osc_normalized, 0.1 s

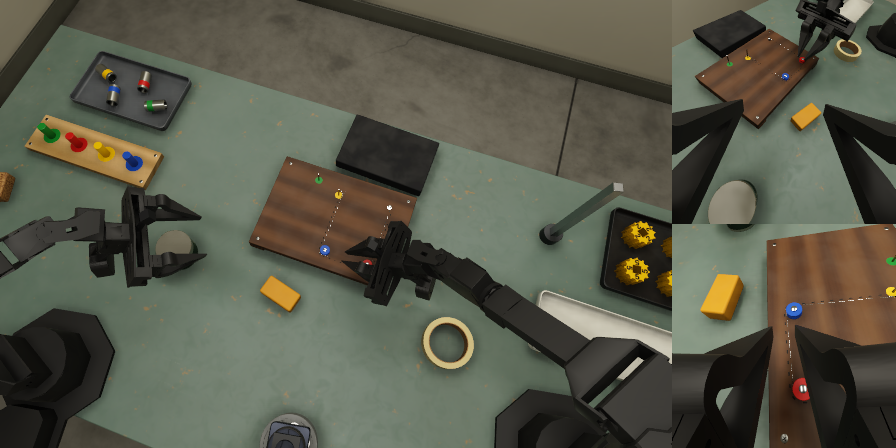R 338 -56 81, 12 75 -65, 98 -20 -5, 18. L 295 195 217, 28 -76 -59, -91 -40 8, 66. Camera 109 -64 900, 34 5 -94, 16 -99 0

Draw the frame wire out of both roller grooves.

[-0.001, 0.017, -0.046, -0.009, -0.015, 0.013, 0.45, 0.000, 0.000, 0.000, 0.000, 0.000, 0.000, -1.00]
